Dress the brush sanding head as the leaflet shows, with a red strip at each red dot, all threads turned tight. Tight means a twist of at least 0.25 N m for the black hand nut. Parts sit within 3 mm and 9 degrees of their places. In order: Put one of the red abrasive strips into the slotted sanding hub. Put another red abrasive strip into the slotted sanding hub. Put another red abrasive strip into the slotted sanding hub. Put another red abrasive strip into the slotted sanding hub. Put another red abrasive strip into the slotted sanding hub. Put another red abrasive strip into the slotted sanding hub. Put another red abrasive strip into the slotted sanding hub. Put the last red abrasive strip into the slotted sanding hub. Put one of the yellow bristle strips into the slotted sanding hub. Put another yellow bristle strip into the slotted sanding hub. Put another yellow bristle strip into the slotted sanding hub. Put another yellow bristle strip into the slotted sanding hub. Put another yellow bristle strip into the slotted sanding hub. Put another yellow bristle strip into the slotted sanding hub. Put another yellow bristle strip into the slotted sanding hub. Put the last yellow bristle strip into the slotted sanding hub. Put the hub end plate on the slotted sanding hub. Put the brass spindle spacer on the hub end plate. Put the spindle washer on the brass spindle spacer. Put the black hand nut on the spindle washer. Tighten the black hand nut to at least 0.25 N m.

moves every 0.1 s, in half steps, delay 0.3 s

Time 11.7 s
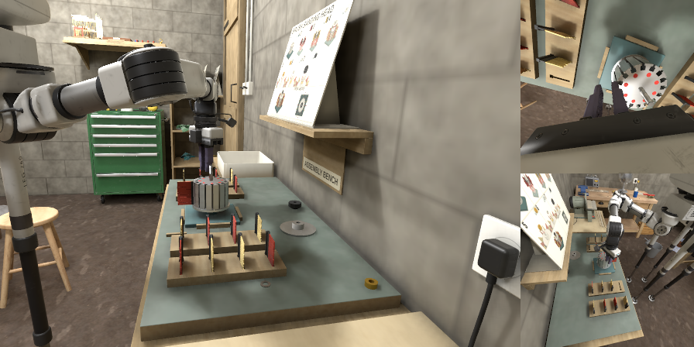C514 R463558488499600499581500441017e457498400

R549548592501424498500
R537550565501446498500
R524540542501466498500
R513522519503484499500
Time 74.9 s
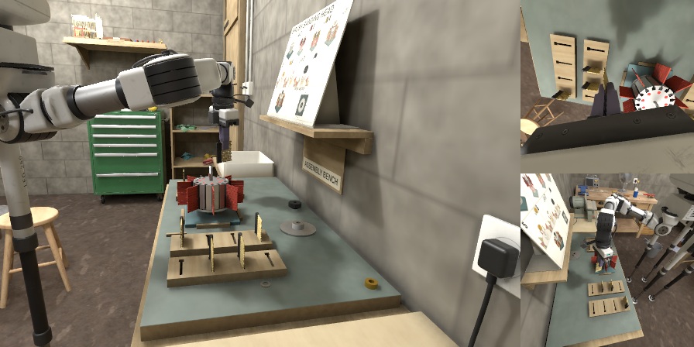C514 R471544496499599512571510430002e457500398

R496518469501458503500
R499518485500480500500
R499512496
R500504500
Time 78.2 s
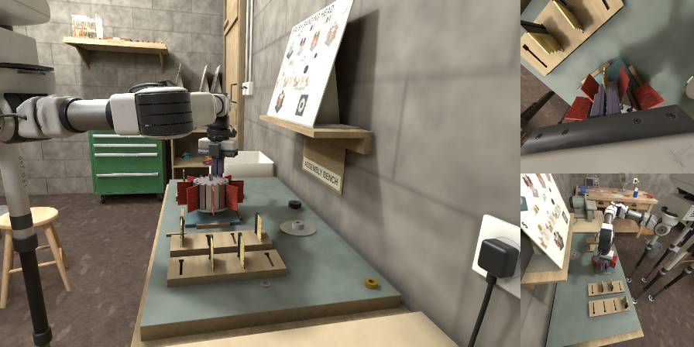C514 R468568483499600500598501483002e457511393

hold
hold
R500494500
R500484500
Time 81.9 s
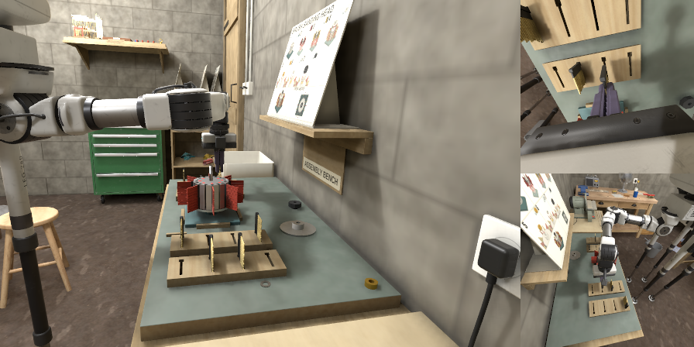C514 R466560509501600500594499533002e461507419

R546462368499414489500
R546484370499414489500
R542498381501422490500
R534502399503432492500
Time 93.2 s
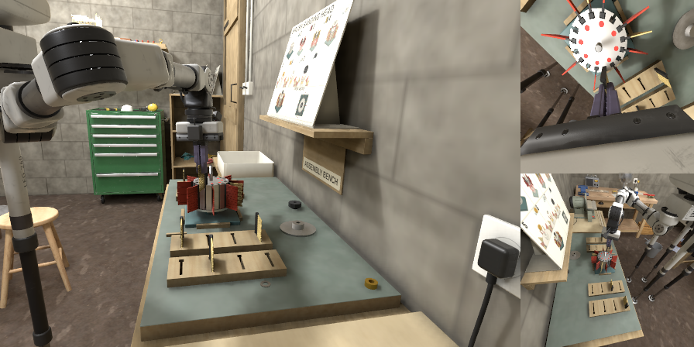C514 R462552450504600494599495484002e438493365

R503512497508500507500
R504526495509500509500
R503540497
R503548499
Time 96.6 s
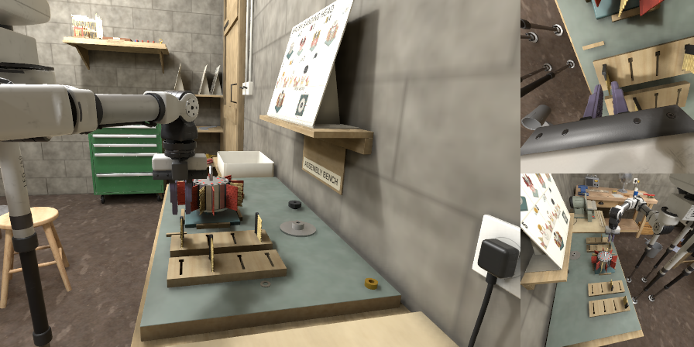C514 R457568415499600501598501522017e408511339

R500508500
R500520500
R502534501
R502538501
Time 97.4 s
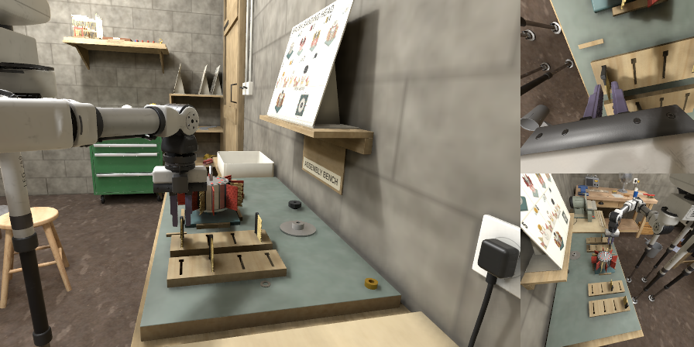C514 R457575415499600500598501522017e409514339

hold
hold
hold
R499498502
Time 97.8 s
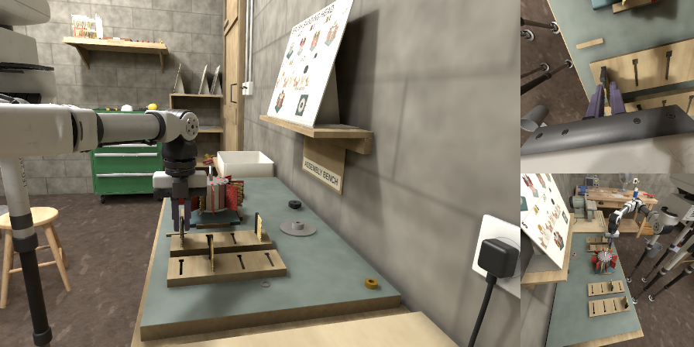C514 R457577415499600500598501522002e409514339

R500486500
R499470502
R506440508501498498500
R511412523499494497500
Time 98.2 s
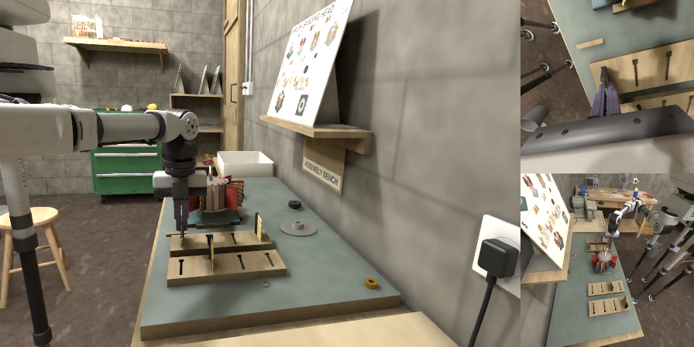C514 R457576415499600500598501522002e409514339

R524390548497484495500
R534386575496476492500
R546404604496468488500
R553430619496464486500
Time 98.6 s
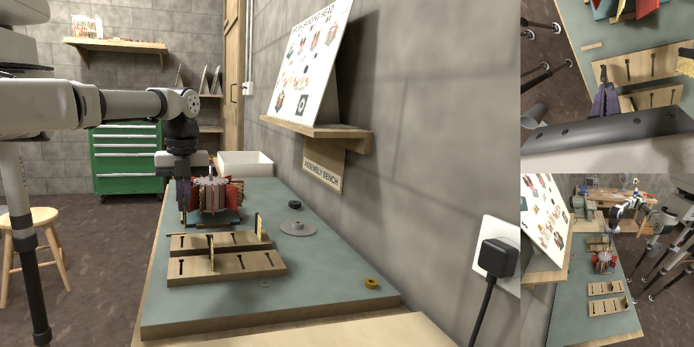C514 R460560420501600499596499527002e413505342

R552462616496466486500
R546486602498470487500
R532508574499478491500
R522518547500486494500
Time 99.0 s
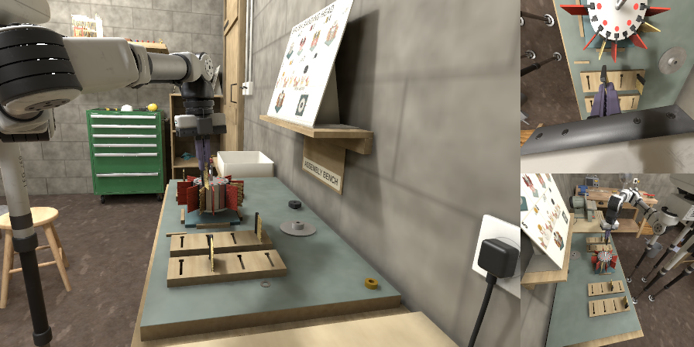C514 R469544441510599498587493548002e432495358

R511518523501492496500
R504512508
hold
hold
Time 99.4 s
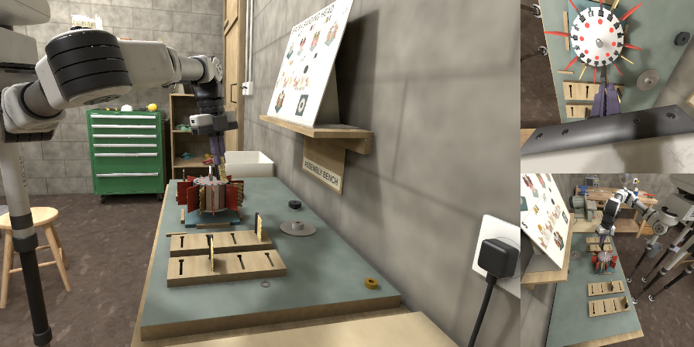C514 R474547453515599498581489558002e440495366

hold
R501508498
R501516498502500501500
R501518498
R498512499
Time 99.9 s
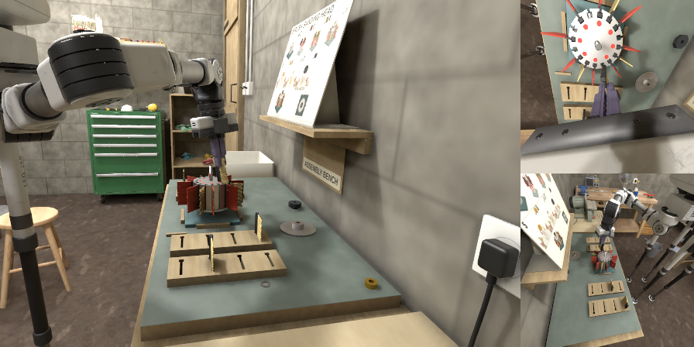C514 R475547453515599499581488558002e440495366

R489510501
R485512501499500502500
R492516499500498513500
R505516497501498522500
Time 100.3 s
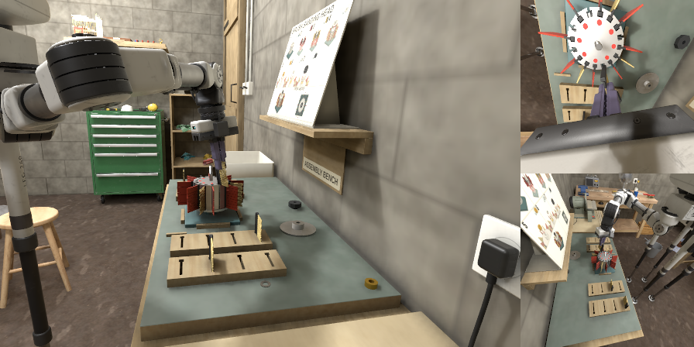C514 R474549452515599500581487558002e440497365

R505512497500498519500
R501506498499500510500
hold
hold
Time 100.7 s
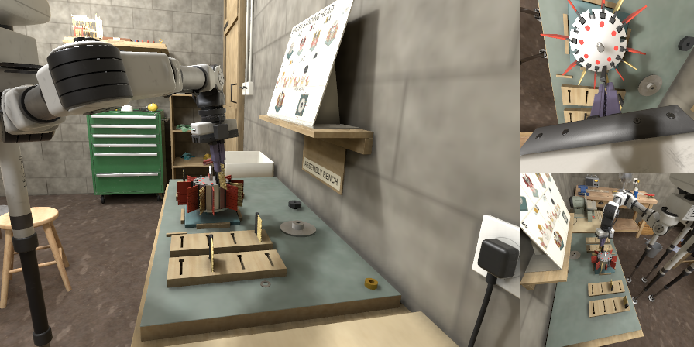C514 R474552452508600502581493558002e441499366

R503510499499498508500
R507520498499498515500
R507534498
R503544499498500506500e508528503
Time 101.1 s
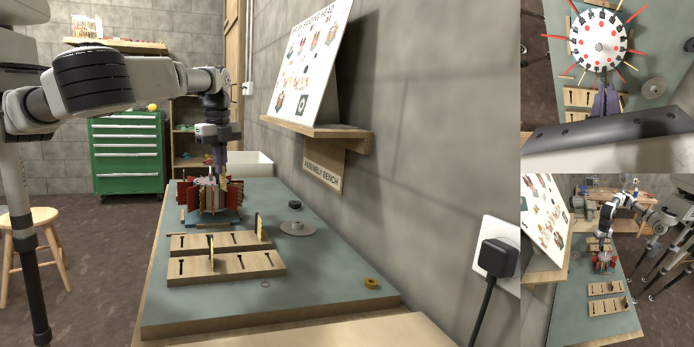C514 R475552452506600501582494558002e441500366

R501550498e505534497
R501550498500500500500e503532497
R501542498e501518498
R501534498e500512500
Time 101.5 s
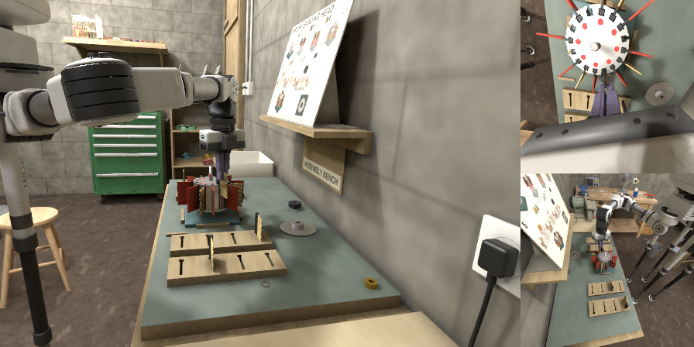C514 R475559452499600501581500558002e443505367

R501524498e500508500
R501516498500500500515e501510498
hold
hold
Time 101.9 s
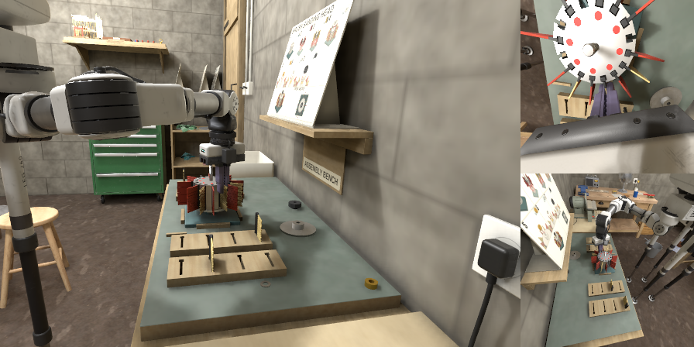C514 R475567452499600501581500558002e443508367

hold
hold
hold
R500496500
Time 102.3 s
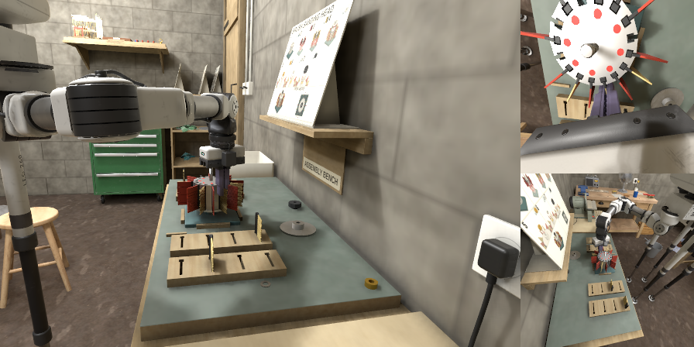C514 R475567452499600501581500558004e443509367

R500486500
R501472498
R504452495500502500500
R513440487500506500500
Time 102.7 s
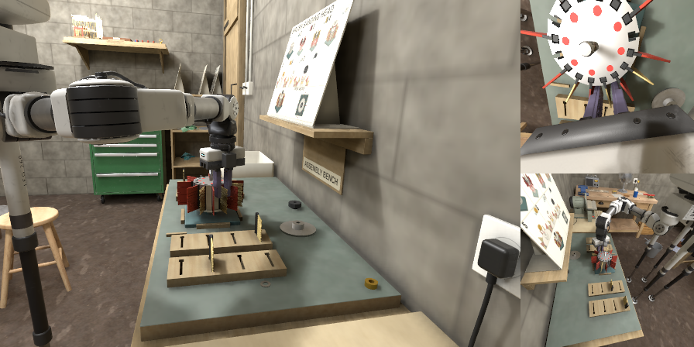C514 R476568452499600501581500558017e443509367

R530450468498514499500
R551472449498522499500
R571496427497532501500
R584514412499536502500
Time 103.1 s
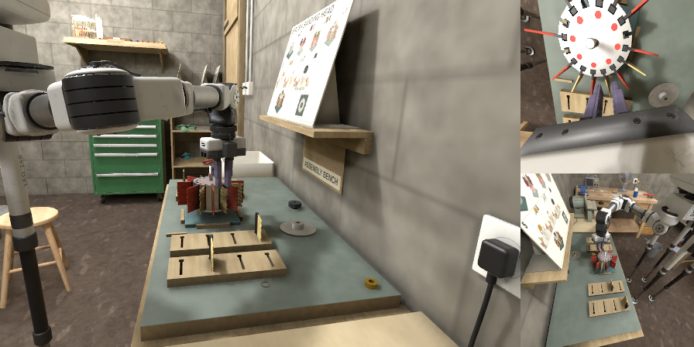C514 R477558450499600501583500556017e442504366

R582540411500538500500
R572560423498532499500
R552560446498524499500
R533544465498514499500
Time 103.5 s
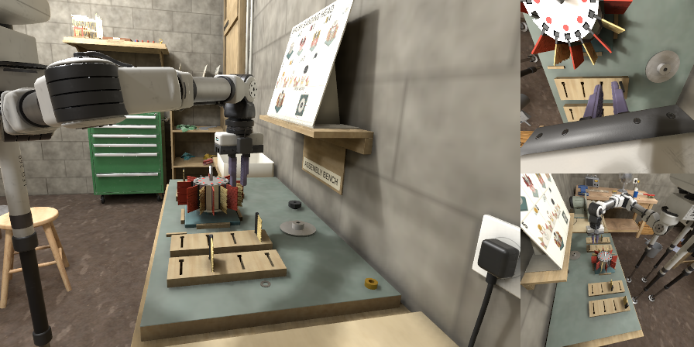C514 R491558435498600501593501537017e438505361

R514522484
R504508495501502498500
hold
hold
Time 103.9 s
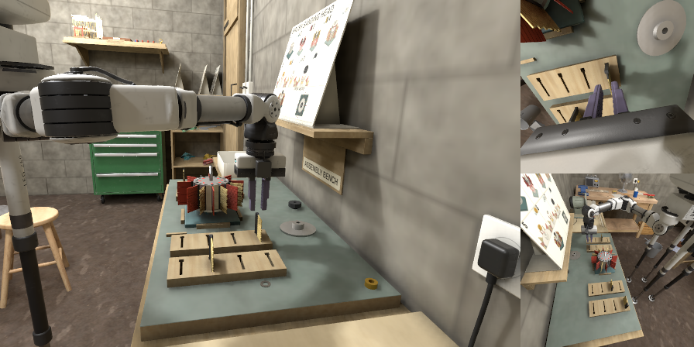C514 R501568425498600500598502522017e438509360

hold
R501510503
R501520504
R501534504500498500500
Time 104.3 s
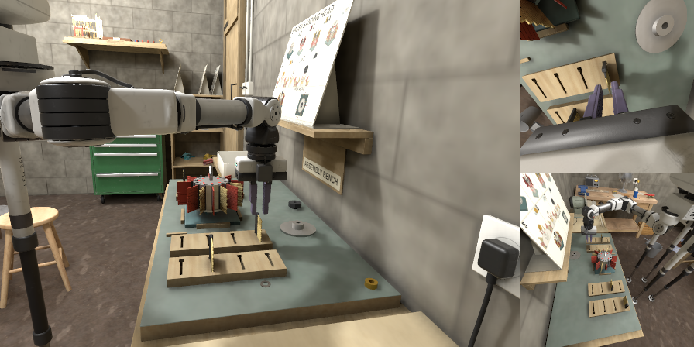C514 R501569425499600501598501522017e438509360

R499538502
R500534500
R500522500500500500483
R500510500
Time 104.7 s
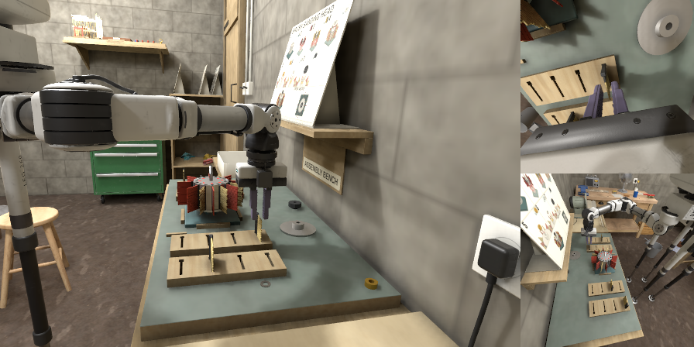C514 R501574425499600501597501522017e438512360

hold
R500500500
hold
hold
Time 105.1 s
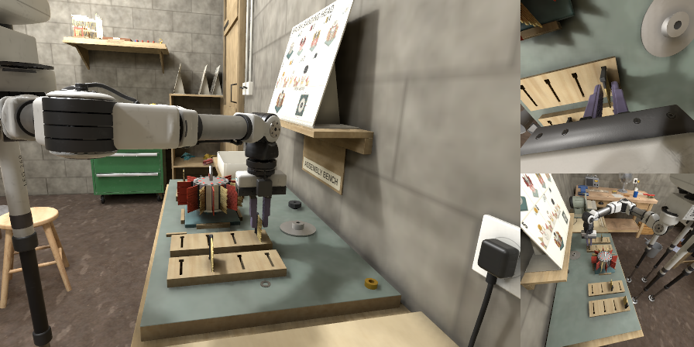C514 R501577425499600501597501522015e438514360

R500498500
R500486500
R499468502498498499500
R497438508498492499500
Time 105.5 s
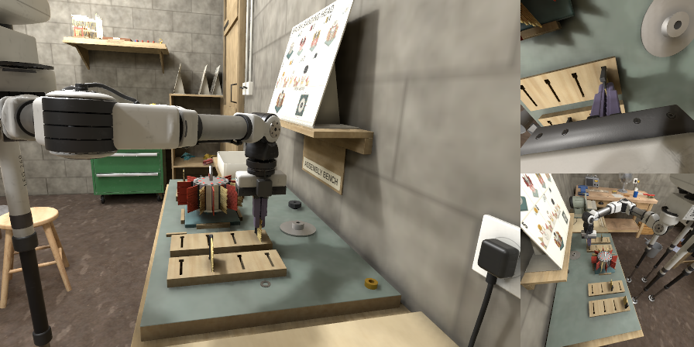C514 R501577425499600501597501522002e438514360

R494410519498480499500
R484390537499456497500e506454515
R475384557499432496500
R467402580501410492500
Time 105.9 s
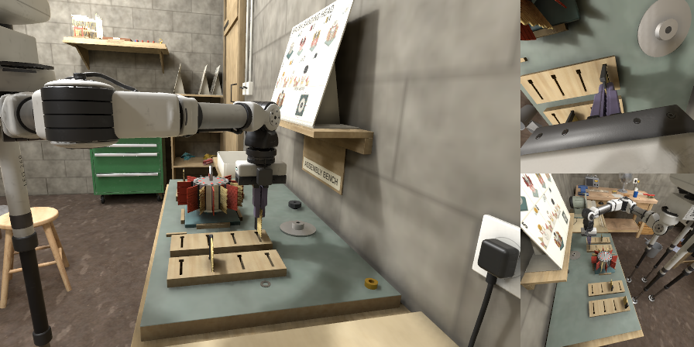C514 R500566427500600500596500528002e438508361

R462428595501394492500
R458462600501388492500
R458484602503386491500
R456498601507386492500
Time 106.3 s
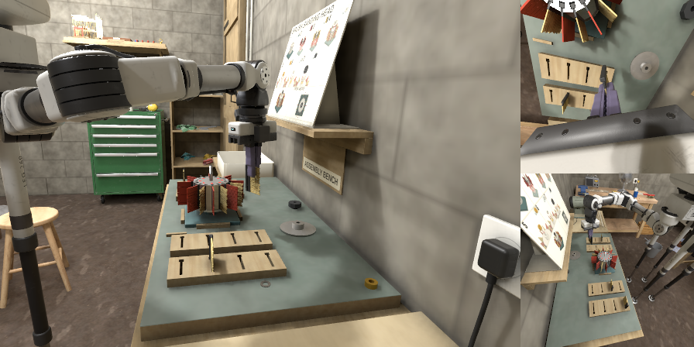C514 R494546442505600501564496576002e441500366

R456500601508386494500
R459500592508396496500
R463502580507410498500
R472510558506436500500
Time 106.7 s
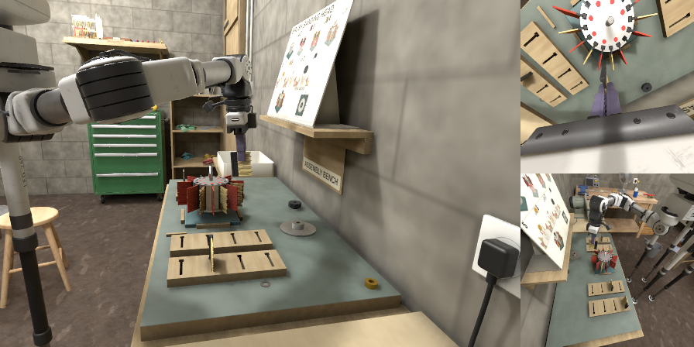C514 R486544462506599510490491599002e447503374

R482518536504460499500
R492518516502480501500
R498512506
R500504500
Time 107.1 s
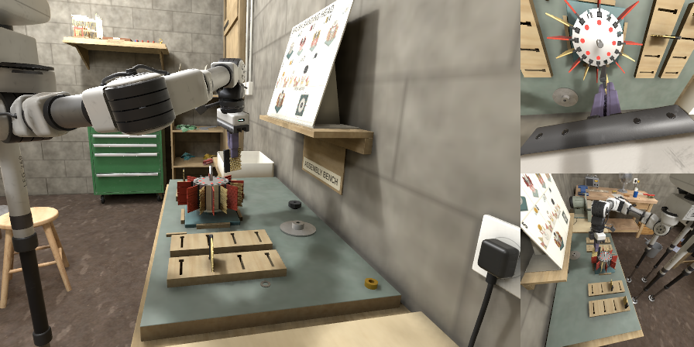C514 R480546475501599516445487583002e452508381

hold
hold
hold
R498508499
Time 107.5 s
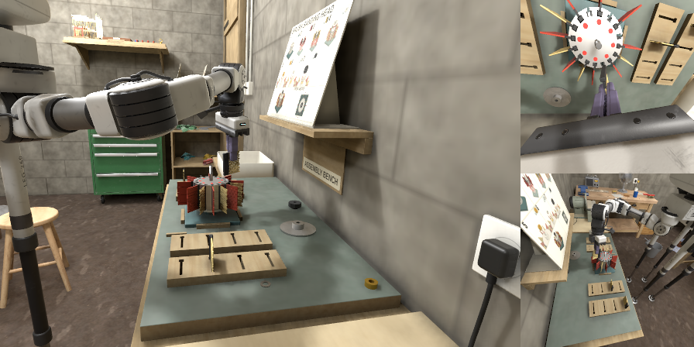C514 R480547475500599516442487581002e452509381

R497514501
R497516501
R499512497
R499508489
R499506483498500499500
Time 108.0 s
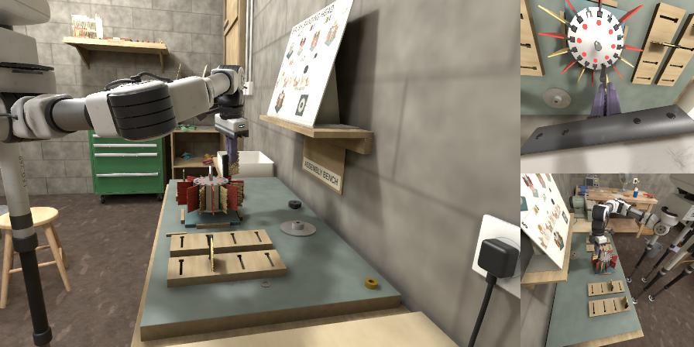C514 R479549475500599516442487581002e452510381

R500512494489500501500
R501514504478498501500
R500514506478498501500
hold
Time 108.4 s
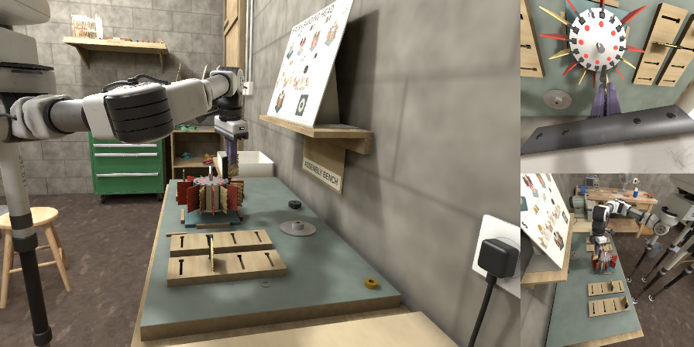C514 R479550474501599516443487581002e452510380

R501512498
hold
hold
R499512502491500501500
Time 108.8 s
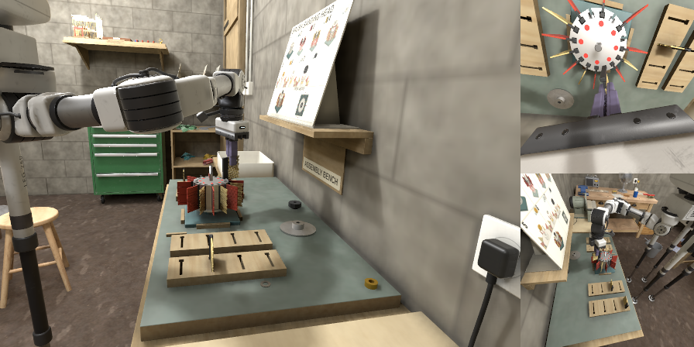C514 R479552475500600507442494581002e454507385

R500522506485500501500
R500536506487500502500
R499544502
R500548500
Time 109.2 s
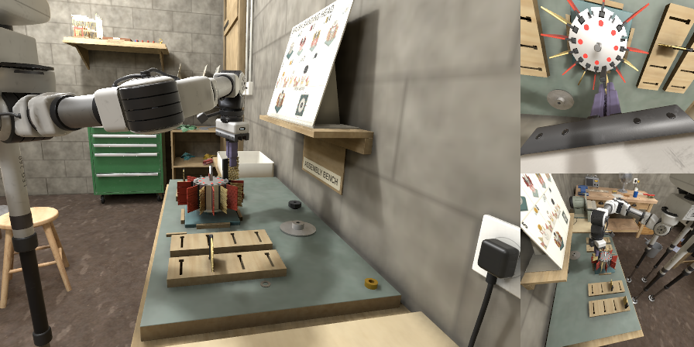C514 R479554476499600503442497582002e455507388

R500550500e501532496
R500542500
R500532500
R500518500
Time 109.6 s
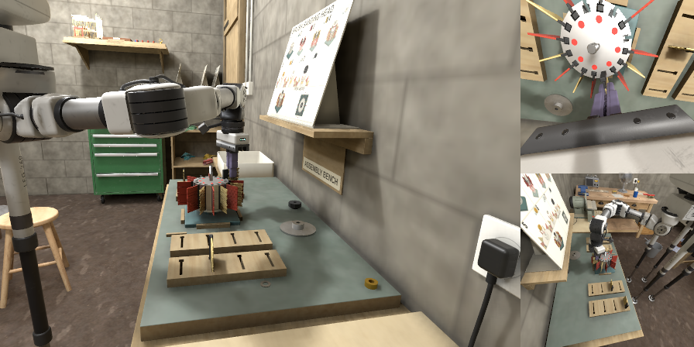C514 R479563476499600500442499582002e456511389

R500512500500500500515
hold
R500502500
hold
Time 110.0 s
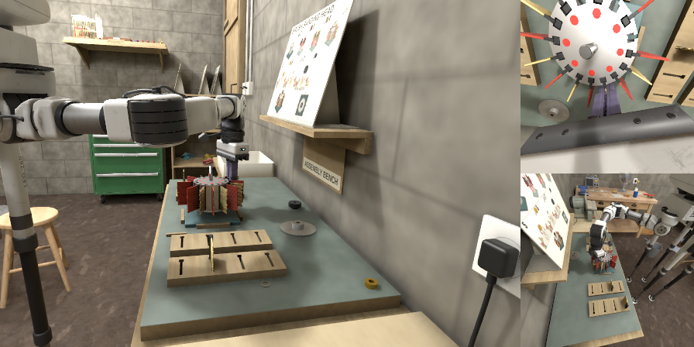C514 R479568476499600500442499582002e456514389

R500498500
R500488500
R500474500
R499460496500502500500
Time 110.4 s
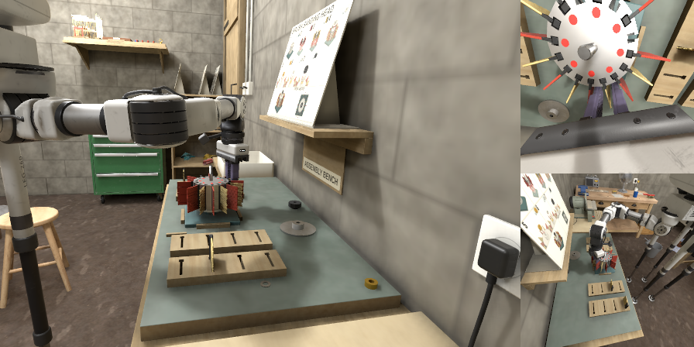C514 R479568476499600500442499582017e456514389

R499452489500508500500
R500462468500522500500
R500480443500536500500
R502492412500556500500
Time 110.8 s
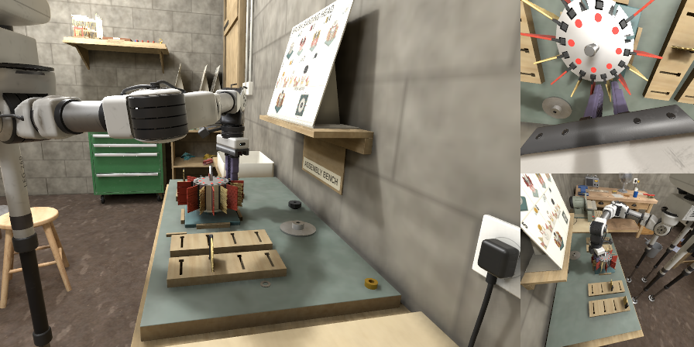C514 R479561475499600500444499583017e455510388

R501498391500572500500
R499500377500582500500
R498500373500586500500
R499500371500588500500
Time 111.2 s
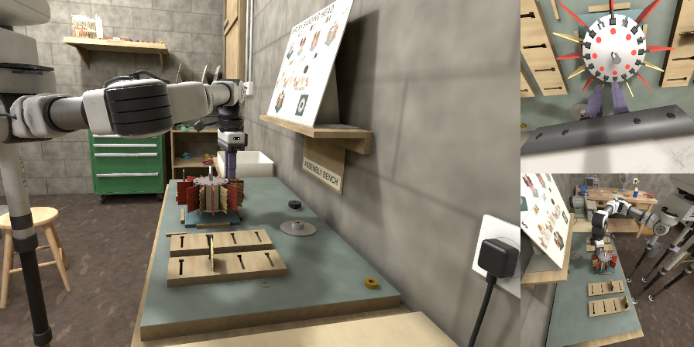C514 R479558460499600501477499597017e448508374

R499500369499588502500
R499500369497586501500
R499500369497586501500e417498432
R499504371498586499500e415502438
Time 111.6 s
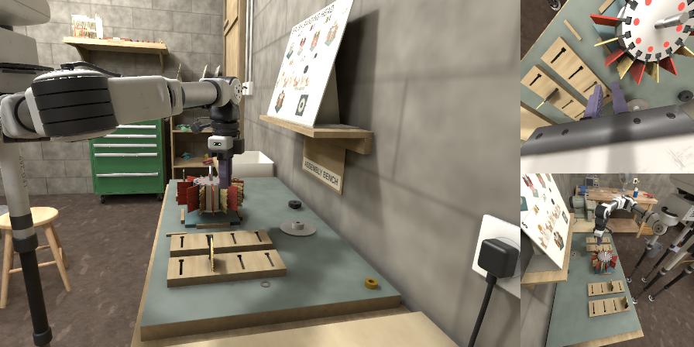C514 R479558434500600501537499593017e433507355

R500512374500584500500
R500530386499576502500
R501546403499564502500
R499546432500546500500
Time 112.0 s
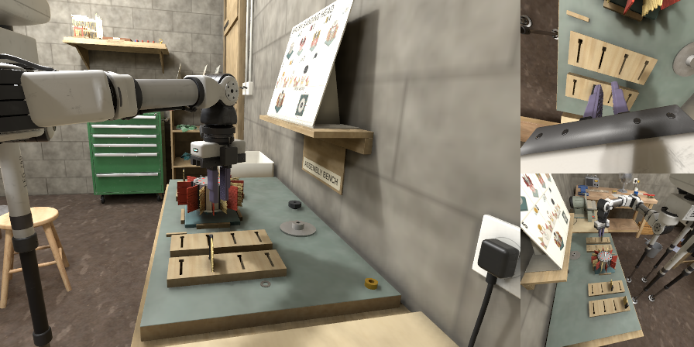C514 R478559408500600500583500556017e415507343

R499536458498528499500
R500518481498514499500
R500508494
hold
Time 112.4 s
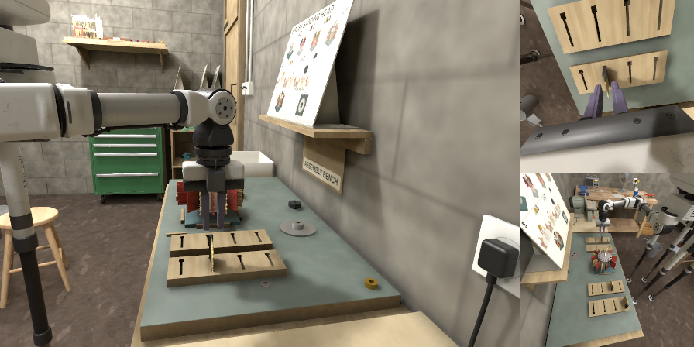C514 R478567393499600500597501524017e406511338

hold
hold
R502510501
R500520500
R500534500502500501500
